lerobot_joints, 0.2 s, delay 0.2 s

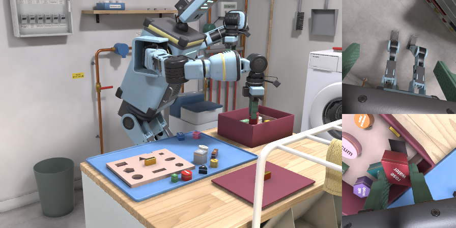R joints 111 54 -80 81 -93 96 2, 567 -392 124, -1 0 -100, 41 -91 -1, 29. L joints 139 38 -82 125 -62 97 -90, 342 129 271, 0 0 -100, 0 -100 0, 110. Torso joints 420. Base. Camera 792 -1782 535, -37 88 -29, 92 39 0
{"right_j1.pos": 111.2, "right_j2.pos": 53.6, "right_j3.pos": -80.4, "right_j4.pos": 80.5, "right_j5.pos": -93.1, "right_j6.pos": 96.1, "right_j7.pos": 2.4, "right_grip.pos": 27, "left_j1.pos": 138.6, "left_j2.pos": 37.7, "left_j3.pos": -82.2, "left_j4.pos": 124.9, "left_j5.pos": -62.0, "left_j6.pos": 96.9, "left_j7.pos": -89.8, "left_grip.pos": 100, "t1.pos": 419.9, "forward.pos": 0.0, "left.pos": 0.0, "turn_left.pos": 0.0}

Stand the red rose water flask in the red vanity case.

{"right_j1.pos": 107.0, "right_j2.pos": 53.5, "right_j3.pos": -83.8, "right_j4.pos": 79.9, "right_j5.pos": -94.4, "right_j6.pos": 88.9, "right_j7.pos": 1.3, "right_grip.pos": 21, "left_j1.pos": 138.6, "left_j2.pos": 37.7, "left_j3.pos": -82.2, "left_j4.pos": 124.9, "left_j5.pos": -62.0, "left_j6.pos": 96.9, "left_j7.pos": -89.8, "left_grip.pos": 100, "t1.pos": 419.8, "forward.pos": 0.0, "left.pos": 0.0, "turn_left.pos": 0.0}
